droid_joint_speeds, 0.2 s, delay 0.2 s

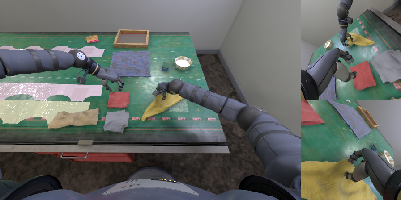R joints 51 27 -74 82 33 -52 40, 600 -71 866, 1 0 -100, 93 37 1, 36, tips 15 21 125, 24 72 125, 7 72 125, -10 40 66, -22 39 59. L joints 99 46 -124 87 -43 41 112, 548 192 993, 0 0 -100, -17 98 0, 32, tips 15 -23 124, 24 -70 125, 6 -70 125, -10 -40 66, -21 -39 60. Torso joints 799. Base. Head 0 55. Camera 121 0 1500, 57 0 -82, 0 -100 0

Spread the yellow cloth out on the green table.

[-0.02, 0.02, 0.00, 0.03, -0.02, -0.01, 0.02, 0.82, -0.001, 0.027, 0.000, 0.000, -0.045, 0.001, 0.000, -0.027, 0.000, 0.000, 0.000, 0.000, 0.000, 0.000, 0.000, 0.00, 0.00, 0.00, 0.00, 0.00, 0.00, 0.00, 0.66, 0.000, 0.000, 0.000, 0.000, 0.000, 0.000, 0.000, 0.000, 0.000, 0.000, 0.000, 0.000, 0.000, 0.000, 0.000, 0.000, 0.000, 0.000, 0.00, 0.00, 0.00]
